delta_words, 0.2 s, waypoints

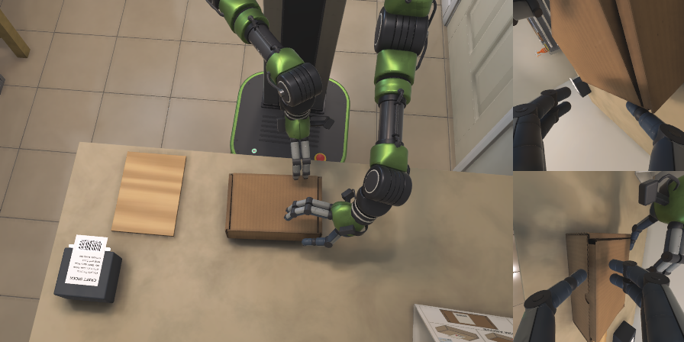R 84 1088 440, 6 71 -70, 7 -71 -70, 31, tips 0 -25 145, 12 23 147, -12 23 147. L 81 1088 295, -88 47 -4, 42 76 -50, 79, tips 0 49 145, 12 -47 146, -12 -47 146. Base. Camera 1193, -2 93 37, 100 2 0

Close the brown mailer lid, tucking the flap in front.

R right 11 near 8 tipnear 1 open 1t500500500i500501500m500501500 L left 1 tipaway 8 ccw 4 open 1t500500500i500500500m500500500 B500500500
